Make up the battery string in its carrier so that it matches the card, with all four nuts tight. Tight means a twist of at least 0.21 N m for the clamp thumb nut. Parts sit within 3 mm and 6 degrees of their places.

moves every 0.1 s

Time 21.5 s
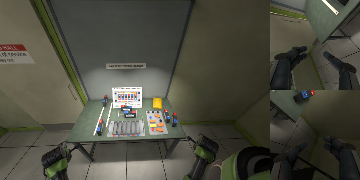C537 R626685332555556562537417541044t500469645i512530647m488530647e548666243 L377685320449556565535583456043t500531645i512470647m488470647e450666227 E491537

hold
hold
R500499499
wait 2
E503508
E512531
E523560
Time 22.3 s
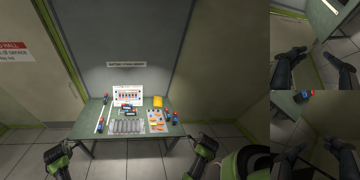C539 R628684330556556561538417541044t500469645i512530647m488530647e548665242 L378685322450556566534583455043t500531645i512470647m488470647e449665228 E492539

E530581
E530580
E521558
hold
hold
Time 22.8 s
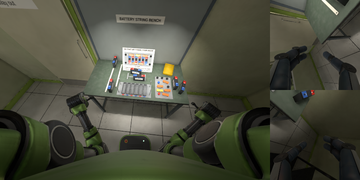C559 R640678316564556554543417536044t500469645i512530647m488530647e549659240 L391678341459556572528583451043t500531645i512470647m488470647e450659238 E500559

hold
hold
hold
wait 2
B503502499
B510506498
